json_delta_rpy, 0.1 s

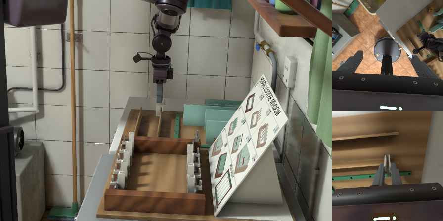R 462 -194 98, 0 0 -100, 71 71 0, 13. L 483 36 478, 0 0 -100, 0 -100 0, 110. Base. Camera -783 -1547 669, 65 69 -32, 73 -68 4

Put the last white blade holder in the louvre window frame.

{"right": {"position": {"x": -2.2, "y": -4.3, "z": 19.5}, "grip": 0.00}}
